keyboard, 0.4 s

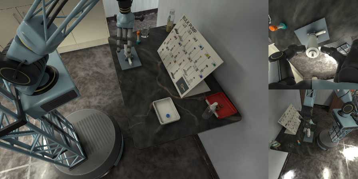R -67 627 795, 0 100 -1, -15 -1 -99, 45, tips 0 -35 157, 30 124 157, 0 33 160, -30 124 157. Camera 1551, -3 83 55, 100 4 0

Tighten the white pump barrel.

> x13 thumb 0 3 0 middle 0 -7 0
